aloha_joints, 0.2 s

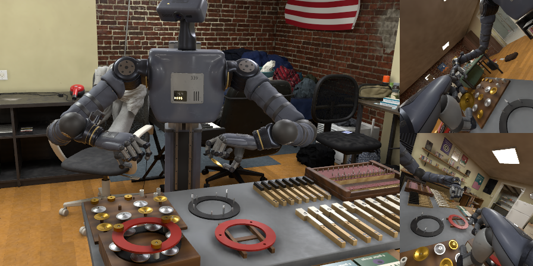R joints 33 45 -22 98 106 -65 -38, 522 -158 172, 0 55 -84, 42 76 50, 34, tips 15 13 109, 15 80 111, 6 44 74, -10 40 66, -21 39 60. L joints 50 35 -43 86 117 -73 -73, 520 62 169, 1 -55 -84, 21 82 -54, 22, tips 17 -21 107, 17 -72 107, 6 -44 66, -10 -42 59, -22 -41 53. Torso joints 673. Base. Camera 1655 -98 584, -96 9 -27, 9 100 3
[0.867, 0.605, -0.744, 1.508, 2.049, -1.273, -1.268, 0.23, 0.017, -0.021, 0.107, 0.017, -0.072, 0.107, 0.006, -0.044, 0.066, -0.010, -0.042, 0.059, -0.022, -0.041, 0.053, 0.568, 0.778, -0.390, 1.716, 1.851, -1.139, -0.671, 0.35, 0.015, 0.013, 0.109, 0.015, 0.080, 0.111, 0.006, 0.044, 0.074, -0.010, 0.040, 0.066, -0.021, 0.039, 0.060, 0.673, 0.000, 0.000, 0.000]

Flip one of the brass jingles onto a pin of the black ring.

[0.897, 0.620, -0.842, 1.603, 1.901, -1.189, -1.100, 0.07, 0.017, -0.024, 0.106, 0.018, -0.068, 0.106, 0.006, -0.044, 0.066, -0.011, -0.042, 0.058, -0.021, -0.041, 0.053, 0.590, 0.847, -0.447, 1.788, 1.730, -1.147, -0.580, 0.35, 0.015, 0.013, 0.109, 0.016, 0.081, 0.111, 0.006, 0.044, 0.074, -0.010, 0.040, 0.065, -0.022, 0.039, 0.059, 0.673, 0.000, 0.000, 0.000]
